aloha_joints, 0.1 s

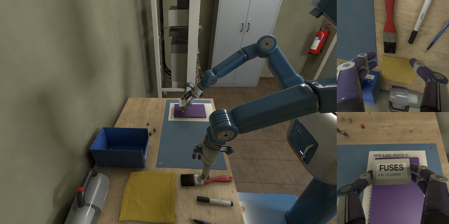R joints 153 38 100 -52 -15 103, 658 -398 70, 64 4 -77, 5 -100 -1, 75, tips 0 -48 145, 12 43 147, -12 43 147. L joints 155 -8 90 -163 52 90, 606 144 139, 21 -12 -97, -6 99 -14, 72, tips 0 45 146, 12 -44 147, -12 -44 146. Torso joints 648. Camera 672 556 683, 8 -81 -58, -100 -7 -3
[2.702, -0.148, 1.569, -2.837, 0.909, 1.566, 0.57, 0.000, 0.045, 0.146, 0.012, -0.044, 0.147, -0.012, -0.044, 0.146, 2.670, 0.659, 1.743, -0.904, -0.261, 1.804, 0.59, 0.000, -0.048, 0.145, 0.012, 0.043, 0.147, -0.012, 0.043, 0.147, 0.648]

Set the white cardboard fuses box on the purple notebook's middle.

[2.703, -0.148, 1.570, -2.837, 0.907, 1.566, 0.57, 0.000, 0.045, 0.146, 0.012, -0.045, 0.147, -0.012, -0.044, 0.147, 2.754, 0.774, 1.847, -1.298, -0.333, 2.115, 0.47, 0.000, -0.039, 0.145, 0.012, 0.035, 0.147, -0.012, 0.036, 0.146, 0.648]
